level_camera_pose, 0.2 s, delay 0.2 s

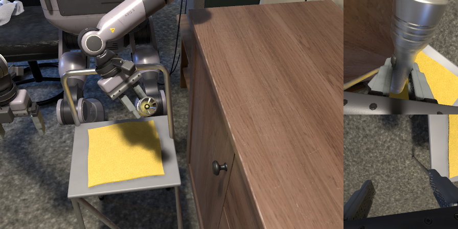R -400 629 559, 0 100 0, 99 0 13, 94. L -83 584 595, 50 84 -21, -74 28 -61, 29. Camera 1277, 0 71 70, 100 0 0
R400657390500600500599500513094 L479646399550584479426528439029

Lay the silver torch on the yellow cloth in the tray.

L473666405539591515416541466000
